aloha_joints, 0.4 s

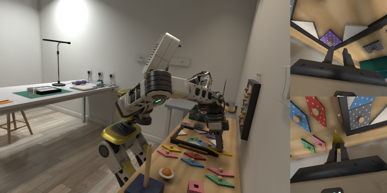R joints 127 31 -119 105 103 -69 68, 476 -124 869, 30 -1 -96, 2 100 0, 12. L joints 120 26 -106 118 93 -90 125, 403 112 860, 33 26 -91, -61 79 0, 28. Torso joints 223. Base. Camera 486 -866 1214, -46 86 -23, 87 49 9
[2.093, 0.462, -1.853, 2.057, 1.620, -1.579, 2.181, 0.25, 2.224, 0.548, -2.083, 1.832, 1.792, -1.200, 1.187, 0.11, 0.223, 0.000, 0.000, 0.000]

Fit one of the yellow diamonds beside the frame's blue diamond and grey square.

[2.113, 0.841, -1.834, 2.219, 1.781, -1.549, 1.920, 0.25, 2.259, 0.319, -2.021, 1.853, 1.852, -1.233, 1.573, 0.00, 0.223, 0.000, 0.000, 0.000]
